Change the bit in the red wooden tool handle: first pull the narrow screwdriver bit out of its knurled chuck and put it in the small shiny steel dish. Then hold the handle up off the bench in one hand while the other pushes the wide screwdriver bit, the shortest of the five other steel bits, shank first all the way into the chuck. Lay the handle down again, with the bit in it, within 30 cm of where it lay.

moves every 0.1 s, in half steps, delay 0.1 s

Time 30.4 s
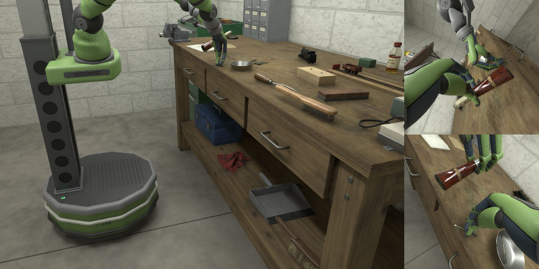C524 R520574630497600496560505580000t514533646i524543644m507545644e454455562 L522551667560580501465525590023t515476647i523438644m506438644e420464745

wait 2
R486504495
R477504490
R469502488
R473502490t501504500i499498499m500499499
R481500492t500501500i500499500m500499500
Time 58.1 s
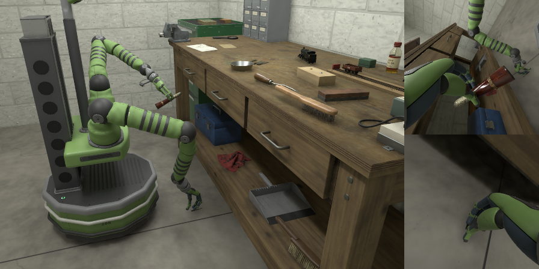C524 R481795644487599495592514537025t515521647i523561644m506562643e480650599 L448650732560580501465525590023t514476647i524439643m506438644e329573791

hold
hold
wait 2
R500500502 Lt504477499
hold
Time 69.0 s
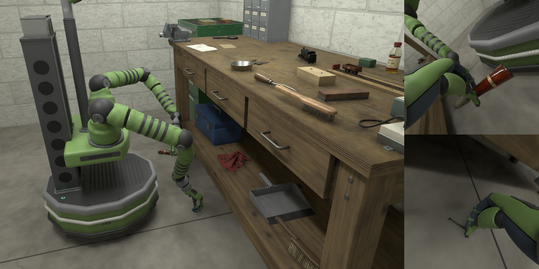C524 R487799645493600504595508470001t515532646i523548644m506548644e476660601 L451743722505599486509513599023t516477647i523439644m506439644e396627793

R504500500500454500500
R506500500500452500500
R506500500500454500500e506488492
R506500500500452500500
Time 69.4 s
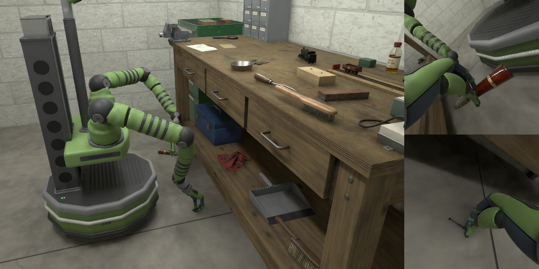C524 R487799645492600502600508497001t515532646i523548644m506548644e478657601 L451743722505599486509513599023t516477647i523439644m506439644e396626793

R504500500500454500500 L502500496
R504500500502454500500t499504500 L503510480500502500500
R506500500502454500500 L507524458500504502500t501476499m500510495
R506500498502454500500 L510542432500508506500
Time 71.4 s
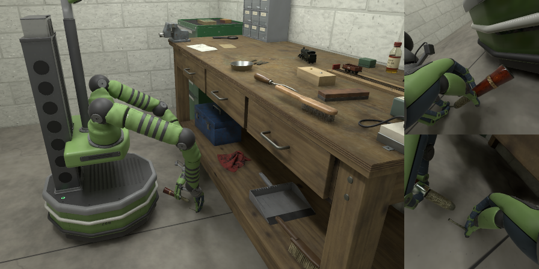C524 R491799644494600494546508589001t515532646i523548644m506548644e479654589 L462787660486598489525515596023t515477647i523439643m506438644e430670734

L506508486
hold
hold
hold
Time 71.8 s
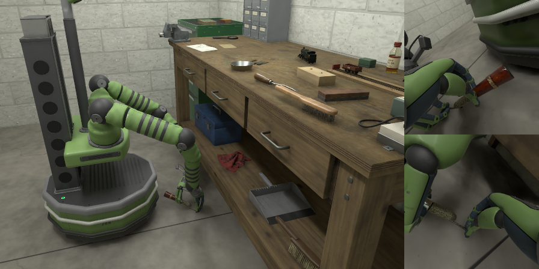C524 R491799644494600494546508589001t515532646i523548644m506548644e479654589 L464790657486598489524514596023t515477647i523439643m506438644e430673729

hold
R500498500500500500500
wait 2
Rt501505500i500499500
R500498500500500500500 L500498500
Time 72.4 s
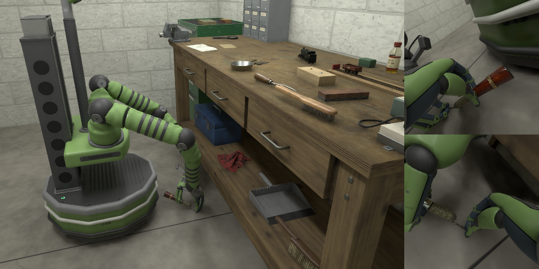C524 R491799644494600493545508589001t514532646i523548644m506548644e479654588 L464790657486598489524514596023t515477647i523439643m506438644e430673729

hold
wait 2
Lt503476499
Rt500502500i500499500m500499500
Rt500501500i500500501m500499500
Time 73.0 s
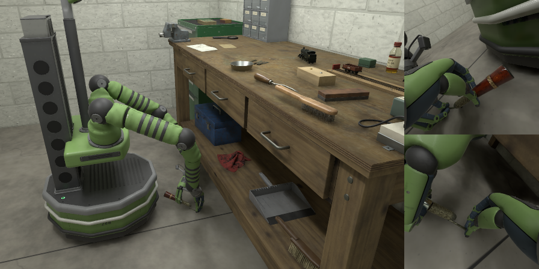C524 R491799644494600493545509589001t515533646i523548644m506549644e479654588 L464791657486598489524514596023t515477647i523439643m506439644e430673729

Rt500499500i500501500m500501500
Rt500498500i500502499m500502499
Rt500497500i500503499m500503499
Rt500497500i500504500m500504500
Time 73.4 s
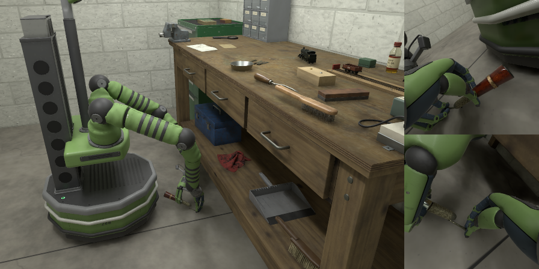C524 R491799644494600493545508589003t515531646i523549644m506549644e479654588 L464791657486598489524514596023t515477647i523439643m506439644e430673729

Rt500496501
hold
L500502498
Rt500498500 L500510498
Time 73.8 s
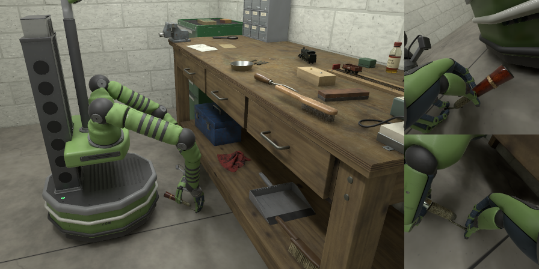C524 R491799644494600493545508589010t515528647i523553644m506553644e479654588 L464791657486598489524514596023t515477647i523439643m506439644e430673729

L500518498
L498520500e501512474
L500518500e507502470
Rt500498499i500501500m500501500 L500514500500500500500e513496468
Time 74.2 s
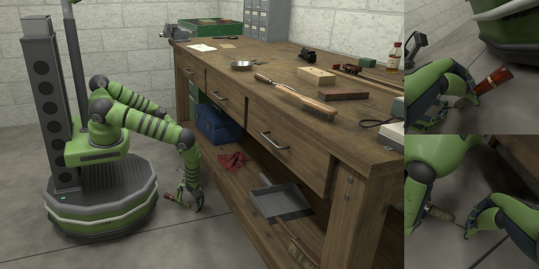C524 R491799644494600493545508589011t515527647i523553644m506553644e479654588 L464793657486598488524515596023t515477647i523439643m506439644e429675727

Rt500499499i500500499 L502510500e509498476
Rt500501500i500499499m500500499 Le506500486
L500500502
Rt500502500i500501501m500501500
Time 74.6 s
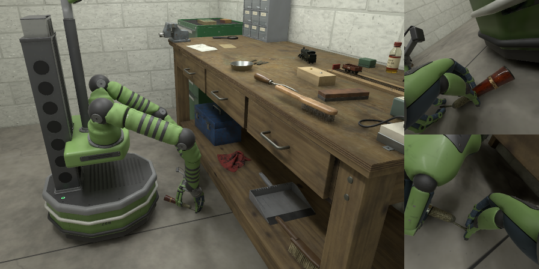C524 R491799644494600493545509589012t515526646i523553643m506554644e479654588 L464796657486598488524515596023t516477647i523439643m506439644e430674723

hold
hold
Ri500501500
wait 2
R500500502
R500502504500502498500t500502500i500497500m500497500
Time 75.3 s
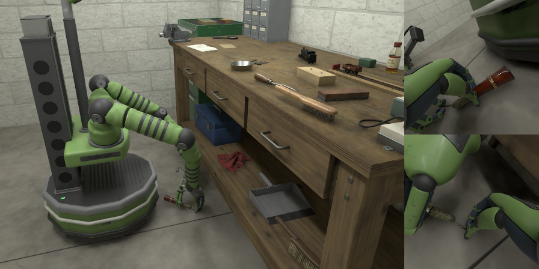C524 R491799644494600493545508589012t515528646i523554644m506555644e479654588 L464796657486598488524515596023t516477647i523439643m506439644e431674723

Rt500505499i500495500m500495500
R500502502
Rt500505499i500495500m500495500
Rt500499500i500495500m500499500
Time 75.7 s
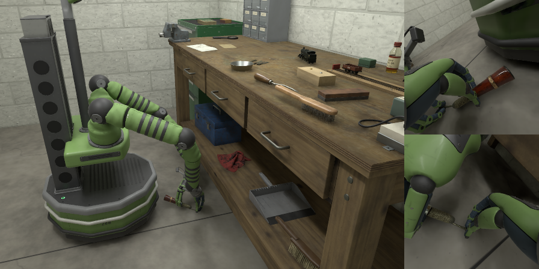C524 R491799645495600494546508588004t515531646i523550644m506551644e479654589 L464795657486598488524515596023t516477647i523439643m506439644e431674723

Rt500502500i500499499m500499499
R498502496500500502500t500504500i499499499m500499499 Lt501476499i498516494
Rt500506500
Rt501505500
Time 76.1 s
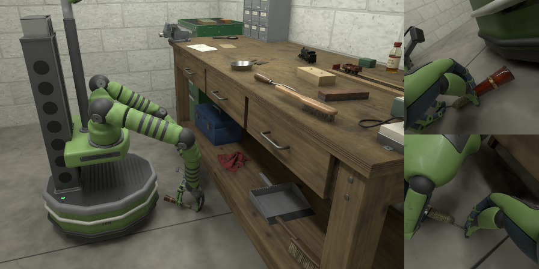C524 R491799645495600494546508588004t515531646i523549644m506551644e479654589 L464796657486598488524515596023t516477647i523439644m506439644e431674723

R498502498i500498499m500498499
hold
hold
L498492500
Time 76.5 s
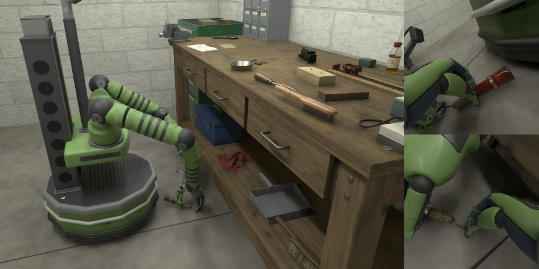C524 R491799645494600494546508588003t515532646i523549644m506551644e479654588 L464796657486598489524515596023t515477647i523439644m506439644e431674723

L496488500
R498498498 L494482502
L494478502
R498494500 L494474502
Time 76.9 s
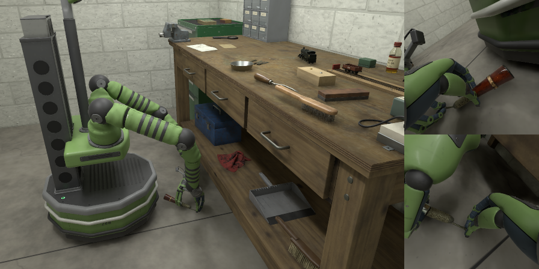C524 R491799645494600494546508588002t515533646i523549643m506550644e479654588 L463794657486598489524515596023t515477647i523439644m506439644e431673724

R500492500 L492472502
R500488500 L494472504
R500486500 L494476502
R500488500i500499500
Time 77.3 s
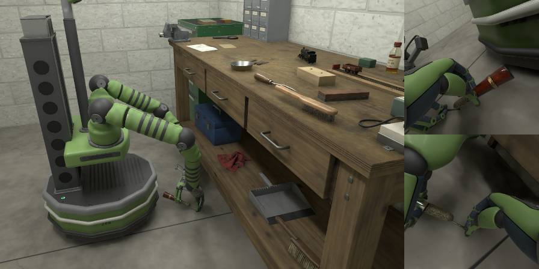C524 R491798645494600494546508588000t515534646i523548643m506550643e479653589 L462790657486598489524515596023t515476647i523439644m506439644e433669728

Rt500502500m500499500
hold
Ri499498500
hold
hold
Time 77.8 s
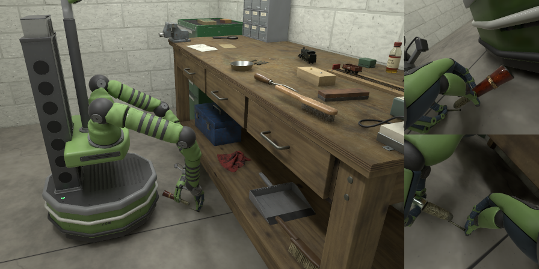C524 R491797645494600494546508588000t515536646i523548644m506548643e480652589 L462789657486598489524515596023t515476647i523439644m506439644e433667729

R500496500i500499499 L493494522502504498500
R498494500t500498500i500501499m500502500 L485488546504508494500
R494492502500504500500t500494500i501505500m500505500 L476482579508512490500
R488494506500510500500t500492500i500507500m500506500 L471478597510516488500
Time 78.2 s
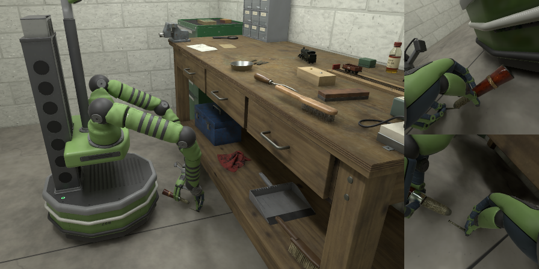C524 R491797645494600494546508588000t515535646i523548643m506549643e480651589 L461788662487599490527513595023t515476647i523439644m506439644e433666732

R482498509500514498500i500506501m500505501 L467476613510518488500
R480504511500514498500 L465476615510520486500
R484506506 L467476609510518488500
R490508502 L471480595510516488500
